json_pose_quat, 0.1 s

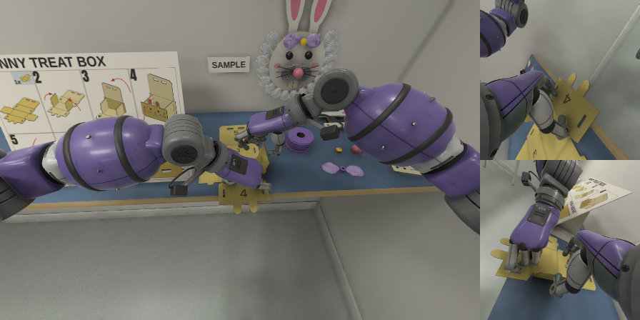R 499 -38 61, 4 11 -99, 18 98 12, 27, tips 16 19 106, 16 78 107, 6 44 74, -10 40 66. L 438 -8 0, 34 -5 -94, 18 98 1, 29, tips 15 -16 107, 16 -77 107, 6 -44 74, -10 -40 66. Base. Head 1 49. Camera 177 1 398, 66 1 -75, 2 -100 0
{"right": {"position": [0.499, -0.038, 0.061], "rotation": [0.016, 0.092, 0.994, 0.057], "gripper": 0.027, "thumb": [0.016, 0.019, 0.106], "index": [0.016, 0.078, 0.107], "middle": [0.006, 0.044, 0.074], "ring": [-0.010, 0.040, 0.066]}, "left": {"position": [0.438, -0.008, 0.000], "rotation": [0.174, 0.089, 0.981, -0.011], "gripper": 0.029, "thumb": [0.015, -0.016, 0.107], "index": [0.016, -0.077, 0.107], "middle": [0.006, -0.044, 0.074], "ring": [-0.010, -0.040, 0.066]}, "base": [0.000, 0.000, 0.000], "head": [0.020, 0.850]}

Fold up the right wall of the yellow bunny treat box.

{"right": {"position": [0.506, -0.017, 0.044], "rotation": [0.020, 0.092, 0.992, 0.080], "gripper": 0.028, "thumb": [0.017, 0.017, 0.106], "middle": [0.006, 0.044, 0.075]}, "left": {"position": [0.440, -0.008, -0.005], "rotation": [0.172, 0.089, 0.981, -0.007], "gripper": 0.032, "index": [0.015, -0.083, 0.110], "middle": [0.007, -0.044, 0.075]}}
